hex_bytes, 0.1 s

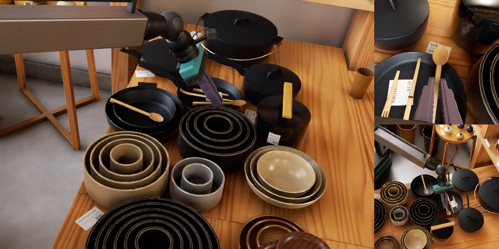R 160 752 1027, 58 81 -8, -15 0 -99, 9. Camera 787, 6 63 77, 100 -9 0

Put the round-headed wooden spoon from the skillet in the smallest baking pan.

84C8097517FC7E17FEFFE
